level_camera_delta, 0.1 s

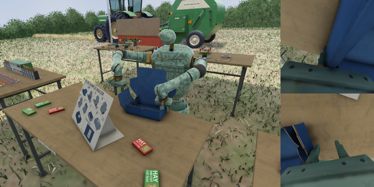R -182 521 1126, -1 100 0, -89 -1 45, 50. L 160 602 1001, 18 92 34, -89 1 45, 9. Base. Camera 623, -2 42 91, 100 4 0

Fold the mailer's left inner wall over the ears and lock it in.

R529488483500500500501 L503507502503501496491 B500500500
